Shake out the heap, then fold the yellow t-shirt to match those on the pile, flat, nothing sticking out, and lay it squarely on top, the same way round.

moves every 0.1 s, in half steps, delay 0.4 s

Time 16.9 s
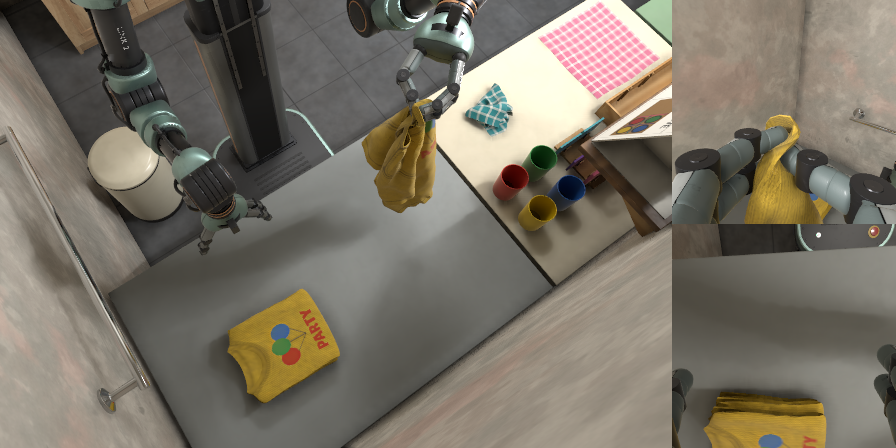C571 R452749333500600500583500556126t500425646i512574647m488574647e406717392 L536661351465520409407500536000t500504643i512495645m488491646e526711444

hold
hold
hold
hold
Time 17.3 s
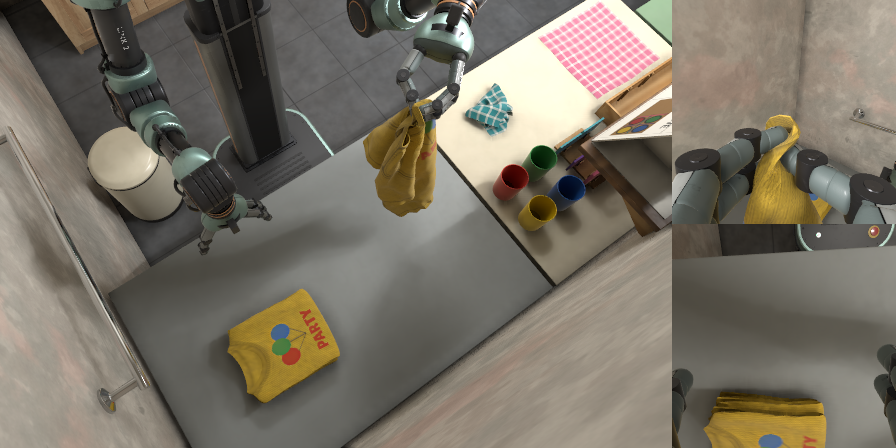C571 R452749333500600500583500556126t500425646i512574647m488574647e406717392 L536661351465520409407500536000t500504643i512495645m488491646e526711444

hold
hold
hold
hold
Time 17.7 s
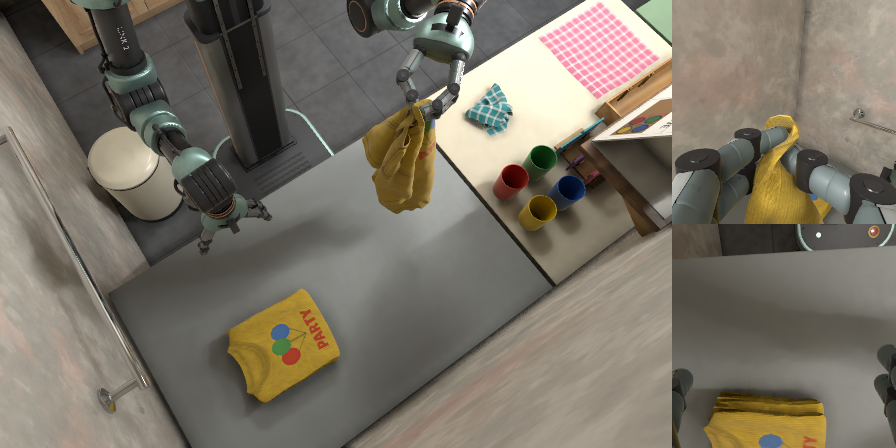C571 R452749333500600500583500556126t500425646i512574647m488574647e406717392 L536661351465520409407500536000t500504643i512495645m488491646e526711444

hold
hold
hold
hold
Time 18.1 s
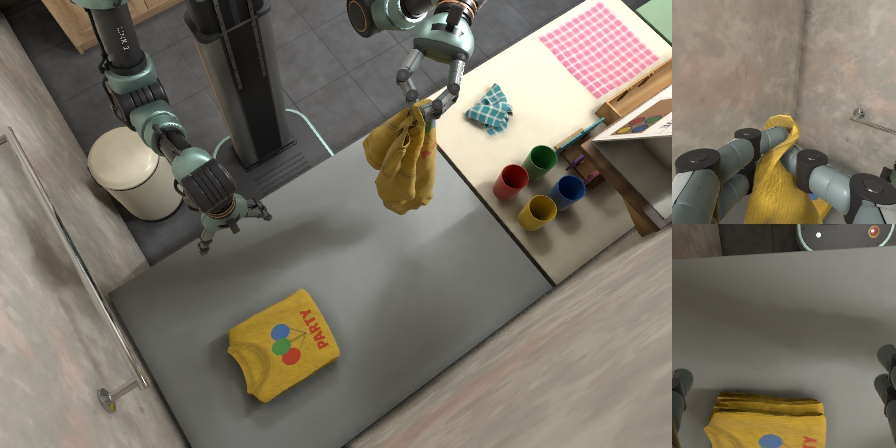C571 R452749333500600500583500556126t500425646i512574647m488574647e406717392 L536661351465520409407500536000t500504643i512495645m488491646e526711444

hold
hold
hold
hold
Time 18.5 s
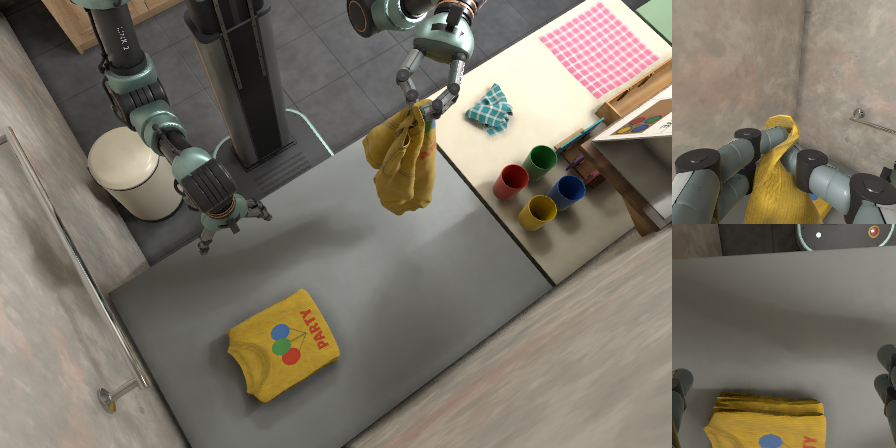C571 R452749333500600500583500556126t500425646i512574647m488574647e406717392 L536661351465520409407500536000t500504643i512495645m488491646e526711444

hold
hold
hold
R521512516505506489500t500502500i500498500m500498500
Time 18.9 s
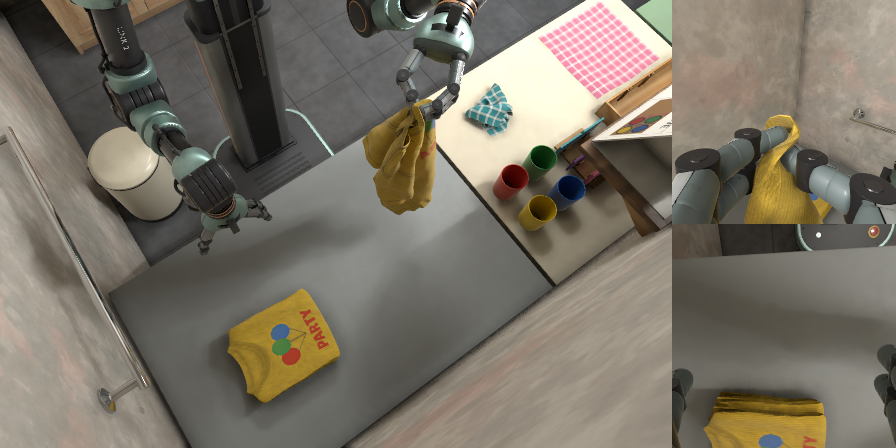C571 R452749333500600500583500556126t500425646i512574647m488574647e406717392 L536661351465520409407500536000t500504643i512495645m488491646e526711444

R541528532509512475500t500511500i500489500m500489500
R552534541513518470500t500512500i500488500m500488500
R549526542514518471500t500510499i500489499m500489499
R547522541516520472500t500507499i500490499m500490499
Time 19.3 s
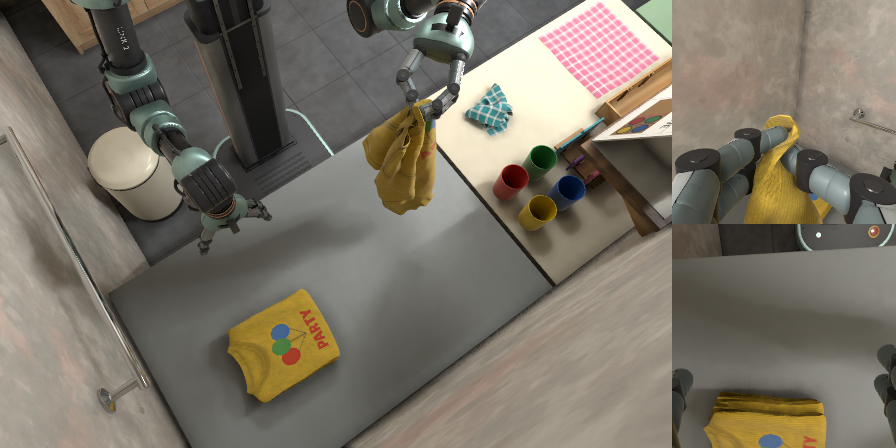C571 R452749333500600500583500556126t500425646i512574647m488574647e406717392 L536661351465520409407500536000t500504643i512495645m488491646e526711444

R544518539516520472500t500506500i500489500m500489500
R542514538518520473500t500506500i500488500m500488500
R540510538519520474500t500506500i500488500m500488500
R536506536518522476500t500508500i500495500m500495500
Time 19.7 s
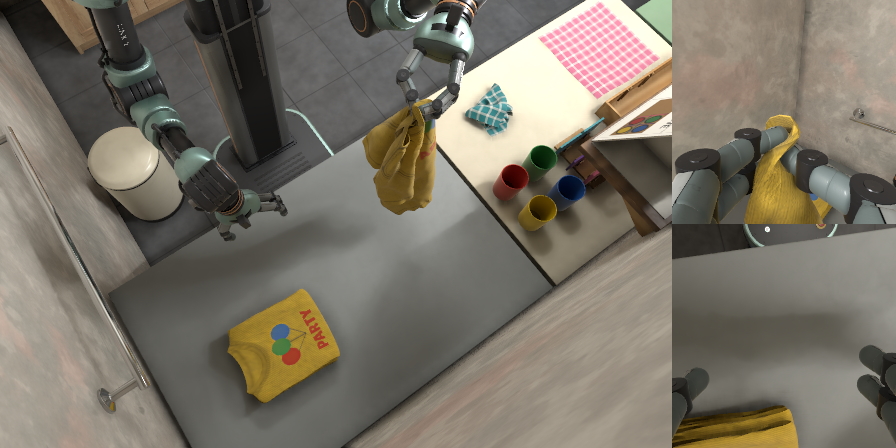C571 R463755341521597508587478544105t500438646i512560647m488560647e405717397 L536661351464520409407500536000t500504643i512495645m488491646e526711444

R535504535520522477500t500508500i500495500m500495500
R534502532519522479500t500509500
R532500531520522480500t500500501i500496500m500496500
R531496530522522481500t500509500i500489499m500489499
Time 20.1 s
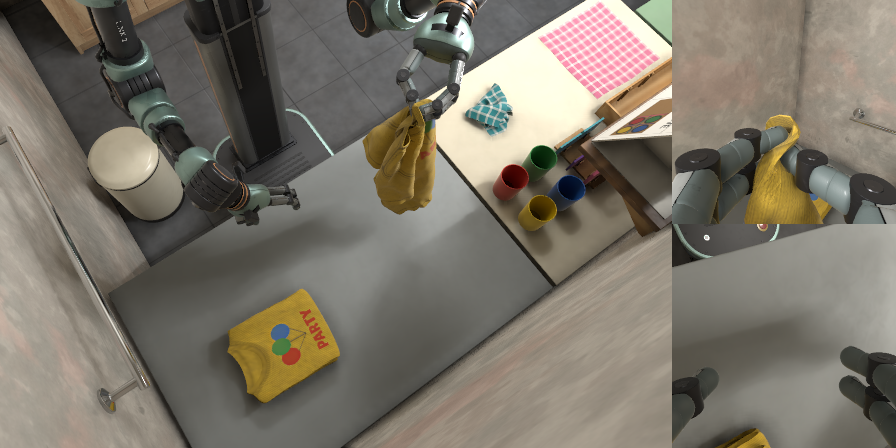C571 R472758348540590516586457527084t500445646i512546646m488546646e403718402 L536661351464520409407500536000t500504643i512495645m488491646e526711444

R529496529522522481500t500503500i500499500m500499500
R527494525522522481500t500500499
R523492523522522481500t500499500i500505501m500505501
R522492522524524482500i500503500m500503500
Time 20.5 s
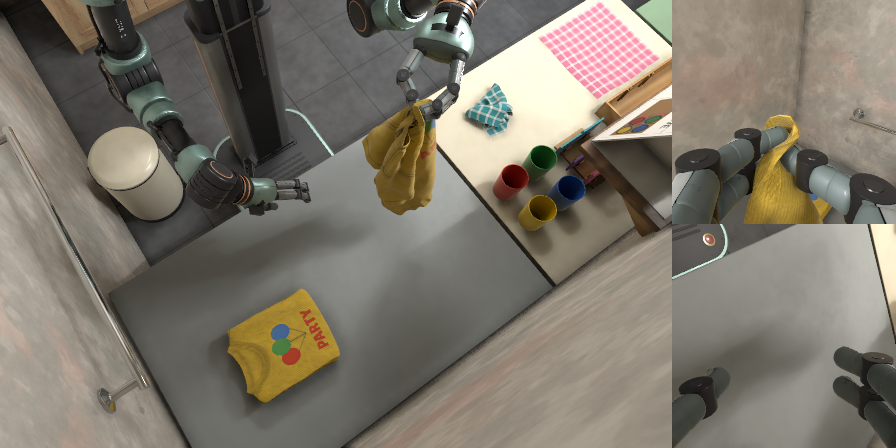C571 R480759354555581520582443506074t500452646i512542647m488542647e401718406 L536661351464520409407500536000t500504643i512495645m488491646e526711444

R520492520524524485500
R517490518524522485500t500501500
R518488517524522485500
R516490513524522485500
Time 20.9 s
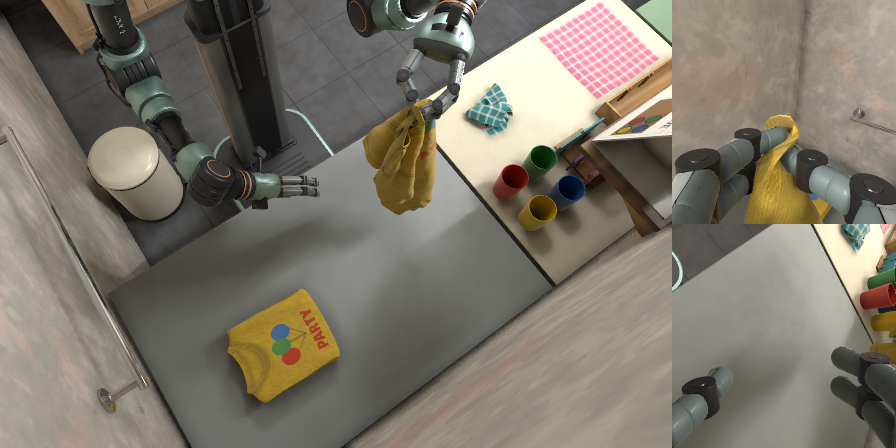C571 R486757359569569523573433484070t500455646i512542647m488542647e399717410 L536661351464520409407500536000t500504643i512495645m488491646e526711444

R514490512526522486500
R511490509525522488500
R511488509525522488500
R509490508525522488500
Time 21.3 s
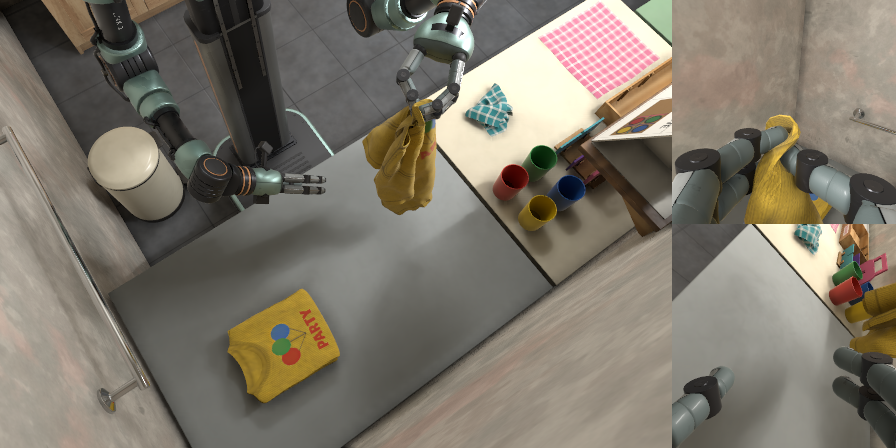C571 R490755362579557522561431460070t500456646i512543647m488543647e398717414 L536661351464520409407500536000t500504643i512495645m488491646e526711444

R506490506526522486500
R504492505528524487500
R503490502527522489500
R502492501528522490500
